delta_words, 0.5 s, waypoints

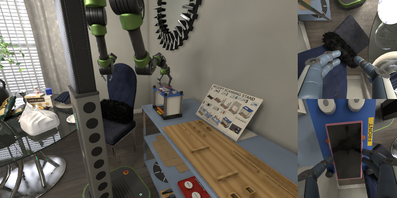R 136 322 1271, -2 100 -1, -95 -2 -32, 69, tips 0 -44 145, 12 42 146, -12 42 146. L -444 328 1524, 0 100 0, -97 0 -23, 32, tips 0 25 145, 12 -25 146, -12 -25 147. Base. Camera 582, -1 34 94, 100 2 0

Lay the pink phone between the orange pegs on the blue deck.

R down 9 tipaway 0 close 14t500512499i500490499m500490499 L right 0 open 1t500500500i500500500m500499500 B500500500
